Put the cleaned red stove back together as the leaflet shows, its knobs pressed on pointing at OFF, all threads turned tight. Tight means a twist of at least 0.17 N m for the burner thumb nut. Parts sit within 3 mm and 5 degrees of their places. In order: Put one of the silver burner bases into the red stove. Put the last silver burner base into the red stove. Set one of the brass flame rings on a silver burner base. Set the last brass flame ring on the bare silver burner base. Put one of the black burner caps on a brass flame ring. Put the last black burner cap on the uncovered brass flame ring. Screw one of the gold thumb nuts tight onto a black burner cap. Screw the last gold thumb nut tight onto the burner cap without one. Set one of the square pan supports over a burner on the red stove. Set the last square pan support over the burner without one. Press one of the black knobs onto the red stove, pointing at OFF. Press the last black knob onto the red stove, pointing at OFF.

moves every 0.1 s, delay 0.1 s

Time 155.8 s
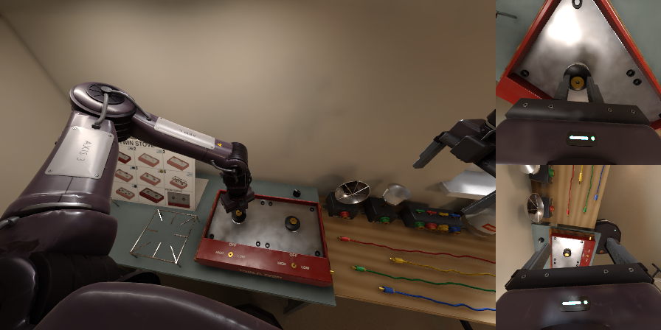C545 R605571309500600500509500400110e602494232 L494650336500600500586500552031e433538327

L499499499500475500500
L499499499500453500500
L499499499500444500500
L499500499500442500500
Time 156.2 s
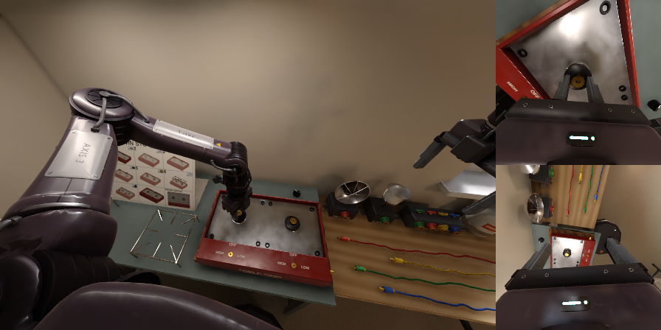C545 R605571309500600500509500400110e602494232 L493650336500600500552500585031e431541327

L500500499500441500500
L500499499500442500500e497509500
L500499499500442500500
L500499499500441500500
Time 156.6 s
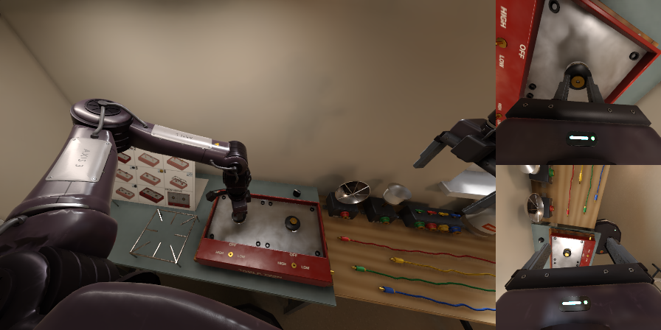C545 R605570309500600500509500400110e602494231 L493649336500600500477500597031e428545326

L499499499500441500500
L499499499500442500500e499506500
L500500499500442500500
L500500499500442501500
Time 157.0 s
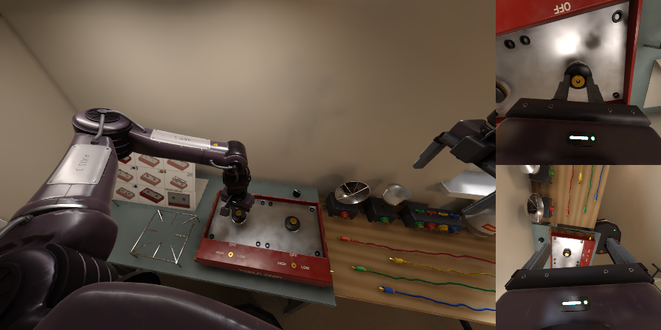C545 R605571309500600500509500400110e602495231 L494650336501600500406501533031e427551326

L499500499500442501500
L500499499500441500500
L500499499500441500500e500507500
L499499499500442500500
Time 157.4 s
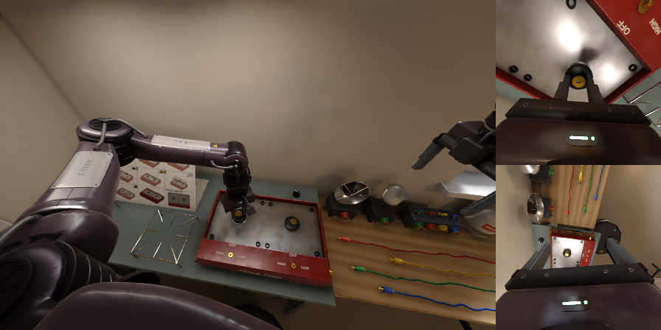C545 R605571309500600500509500400110e602494232 L493650336500600500415500447031e425555326

L499499499500442500500e502499501
L500499499500442500500
L500499499500442500500e503501501
L500500499500441500500e503500501
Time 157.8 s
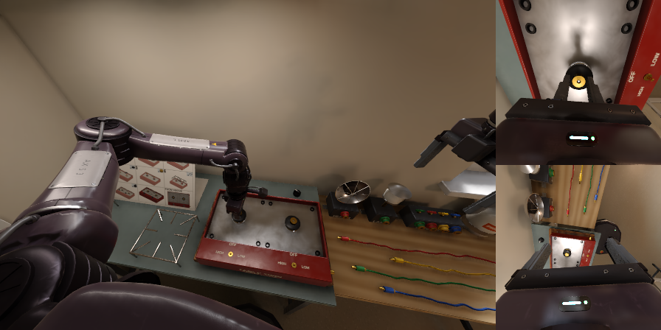C545 R605570309500600500509500400110e602494231 L493649336500600500487500401031e425554326

L500499499500442500500e502497501
L499499499500442500500
L499499499500442500500
L500500499500446500481
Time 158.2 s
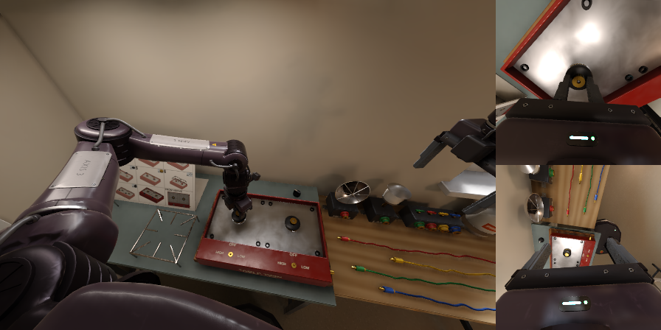C545 R605570309500600500509500400110e602494232 L493649336500600500561500421031e425555325

L499500499500466500500e501504500
L500499499500488500500
hold
hold
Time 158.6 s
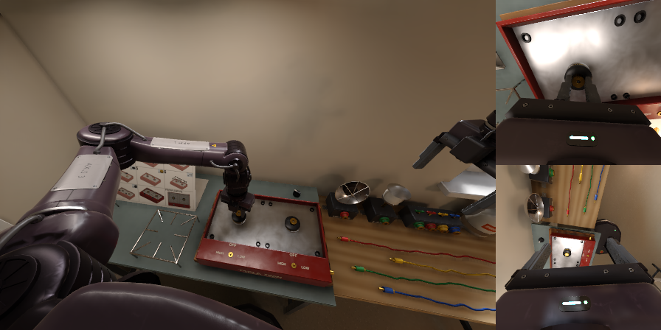C545 R605571309500600500509500400110e602494232 L493650336500600500592500462024e425557325

hold
L499499499500504500500
L499500499500523500500
L499500499500544500500
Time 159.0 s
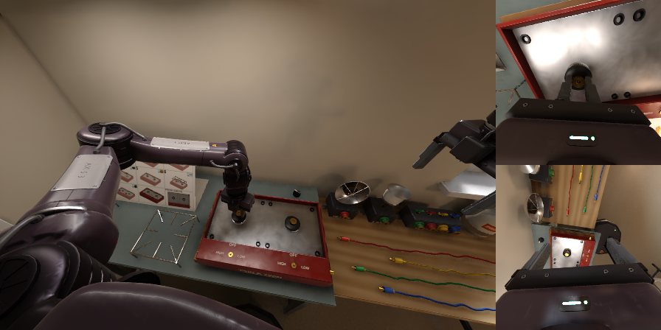C545 R605571309500600500509500400110e602494231 L493650336500600500589500455023e425557325

L499500499500552500500e504493502
L499500499500554500500
L499500499500554500500e505492502
L499500500500554500500
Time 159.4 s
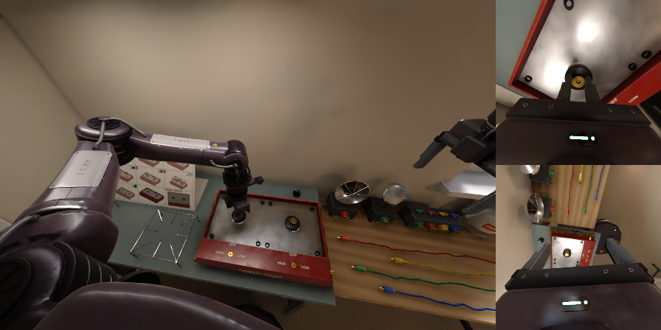C545 R605571309500600500509500400110e602494232 L493649336500600500531500405023e425555326

L499500500500554500500
L499500500500554500500e503491502
L499500500500554500500
L499500500500554500500
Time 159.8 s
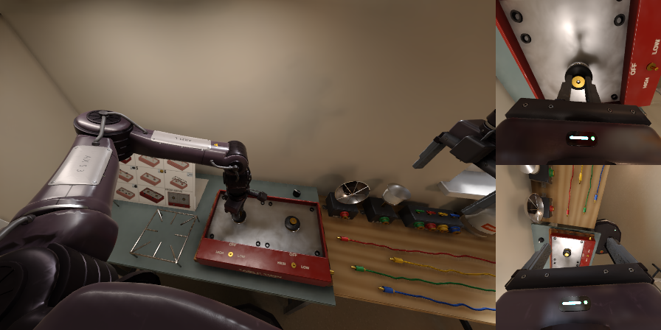C545 R605571309500600500509500400110e602494232 L493650336500600500451500413023e426551326

L499500500500554500500e504492501
L499500500500554500500
L499500500501554500500e505490501
L499500500501554500500
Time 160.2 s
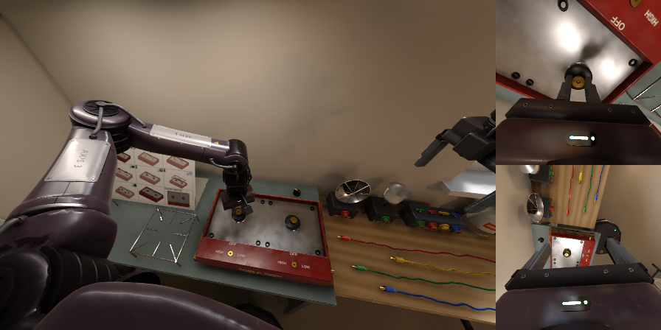C545 R605569309500600500509500400110e601494232 L493648336500600500406500466023e428546327

L500500500500554500500
L500500500500554500500e505490501
L500500500500554499500
L500500500500554499500
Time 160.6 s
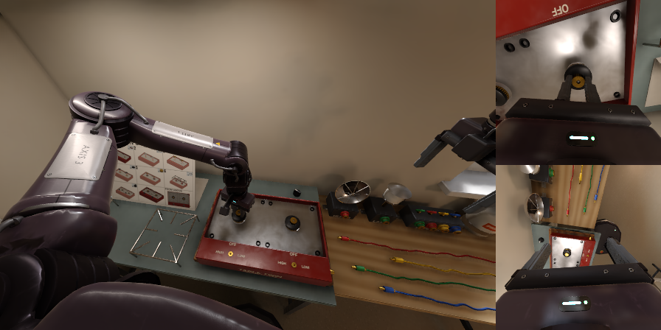C545 R605570309500600500509500400110e602494232 L493649336500600500417500555023e430542327

L500500500500554499500
L500500500500554499500e503499501
L500500500500554499500
L500500500500555499500e499502500
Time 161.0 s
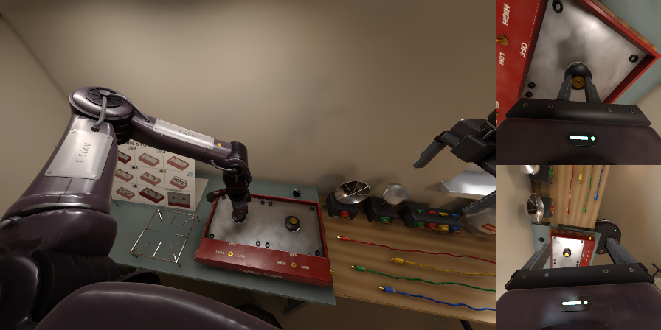C545 R605571309500600500509500400110e602494232 L493650336500600500483500599023e431540327

L500500500500555500500
L500500500500551500500e503500501
L500500499500532500500
L500500500500512500500
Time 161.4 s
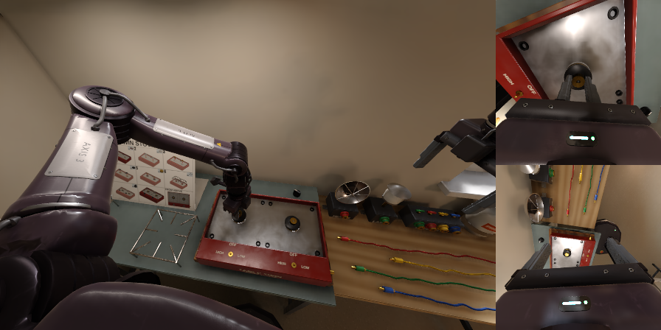C545 R605571309500600500509500400110e602494232 L493650336500600500556500583023e432540327

hold
hold
L500500500501508499500
L500500500501516499500
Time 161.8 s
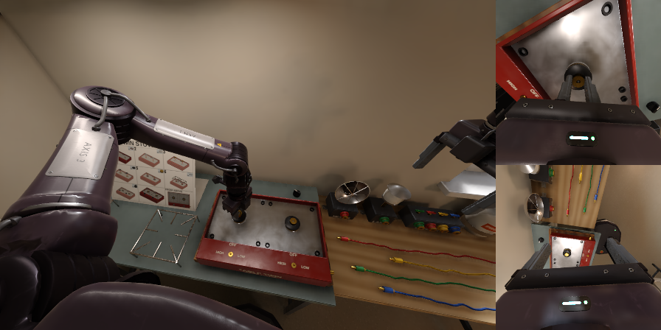C545 R605571309500600500509500400110e602494232 L493650336500600500559501580023e432540327

L500500499500519500500
L500499499500496500500
hold
hold
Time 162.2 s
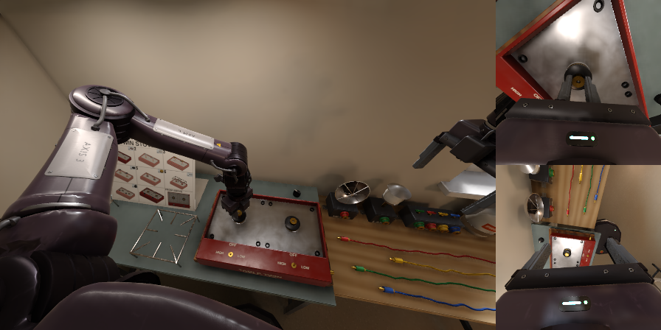C545 R605571309500600500509500400110e602494232 L493650336500600500566500575023e432539327

hold
hold
L499499499500499500512
hold
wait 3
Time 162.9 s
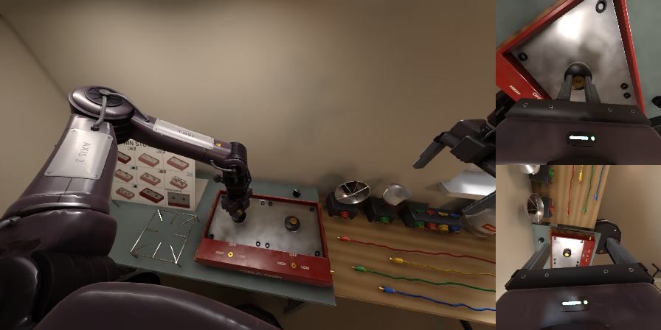C545 R605571309500600500509500400110e602494231 L493650336500600500566500575026e431540327

L500500499
hold
hold
L499498499
L499490499
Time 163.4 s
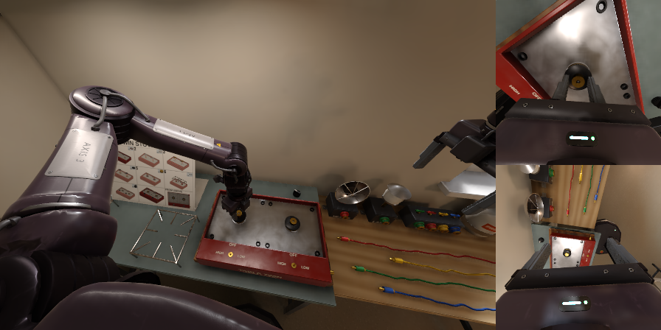C545 R605571309500600500509500400110e602494231 L493650336500600500565500576035e432540327

L497483499500498500535
L486481496500493500500
L473484494500486500500
L457491492500476500500e455510482
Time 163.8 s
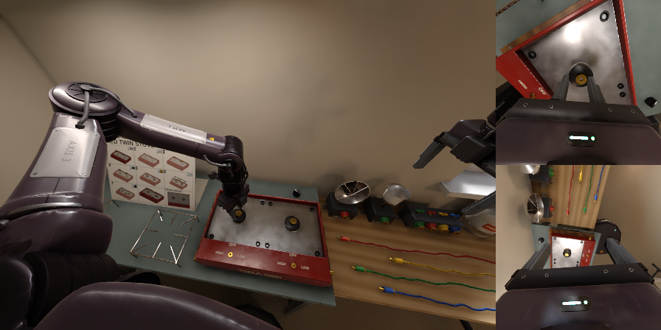C545 R605571309500600500509500400110e602494231 L489643335500600500559500580035e427537325

L445497491500466500500
L439500490500458500500
L439500490500453500500
L441500490500451500500
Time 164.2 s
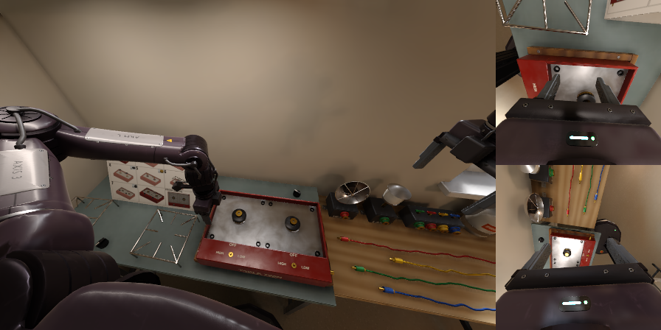C545 R605571309500600500509500400110e602494231 L469642332500600500517500599070e404542312

L443500490500450500500
L444500490500450500500
L442500490499450501500
L440500489499452501500e480512447
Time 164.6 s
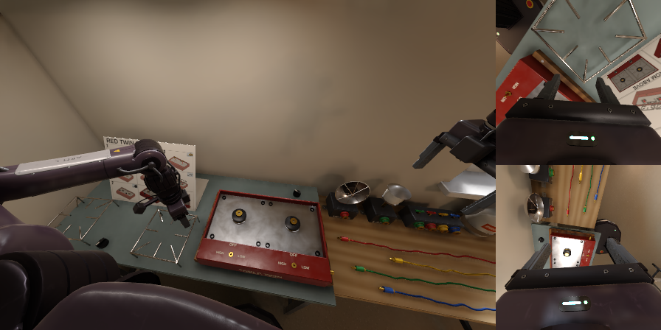C545 R605571309500600500509500400110e603494232 L440642328501600500436501577070e384553288

L440501489500456501500e485500450
L444504490500465501500e491490461
Re499501503 L453507492500474500500e496486473
L470510495500484501500e498488487
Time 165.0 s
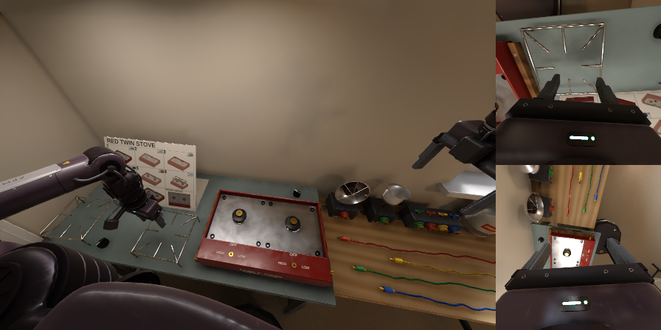C545 R605571309500600500509500400110e603494232 L415644324501600500404501526070e378554266

L485513497500493501500e501493499
L495508499
L500502499
hold
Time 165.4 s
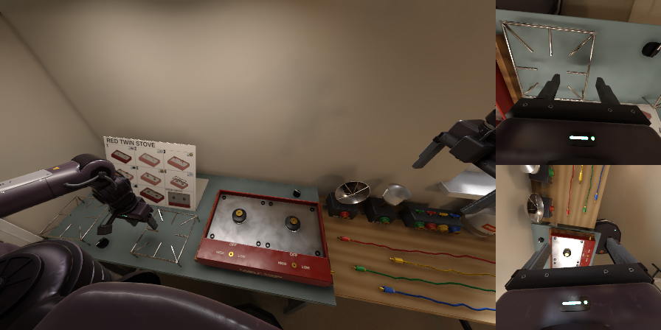C545 R605571309500600500509500400110e603494232 L408648323500600500401500516070e377550262

hold
hold
hold
L501499499
L502499499
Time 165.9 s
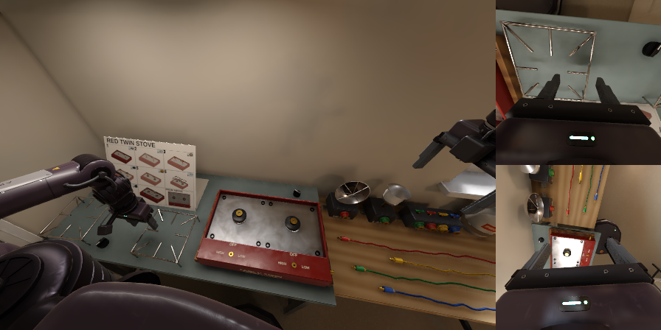C545 R605571309500600500509500400110e603494232 L408648323500600500401500516070e377550262

hold
hold
L500499498
hold
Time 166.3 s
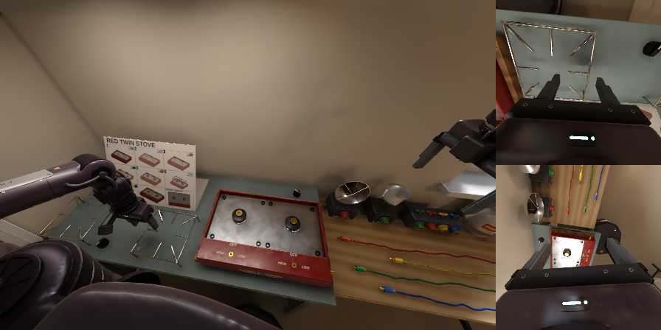C545 R605571309500600500509500400110e603494232 L409648323500600500401500516070e377550262

L500503499
L500509499
L500516500
L500524500
